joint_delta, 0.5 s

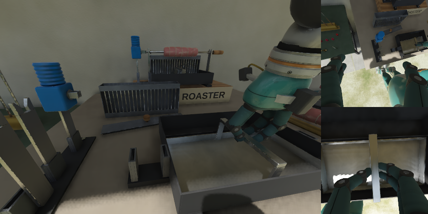R joints 59 59 -48 128 63 -98 155, 405 -191 894, 22 -3 -97, 14 -99 6, 11, tips 0 -13 143, 12 15 146, -12 15 146. L joints 88 124 -31 119 -47 93 -61, 290 349 1264, 39 -19 -90, -15 -98 14, 126, tips 0 75 145, 12 -74 147, -12 -74 147. Torso joints 471. Base. Head 0 24. Camera 200 0 1056, 91 0 -41, 0 -100 0

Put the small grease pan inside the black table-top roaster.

R499500500499499501500510t500496500i500506500m500506500 B500500500 E500499
